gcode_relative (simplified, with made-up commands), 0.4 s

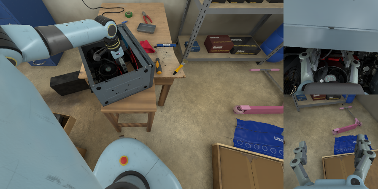R 526 -267 614, 83 21 -52, 36 -91 21, 104. L 389 448 497, 18 -3 -98, -31 -95 -3, 50. Camera 127 47 979, 36 36 -86, 70 -71 0

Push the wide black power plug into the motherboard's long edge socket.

T1 G91 G1 X-0.3 Y-0.5 Z-0.4
T2 G91 G1 X-0.8 Y0.8 Z-0.3 A0.7 B2.9 C-0.1 S44.5
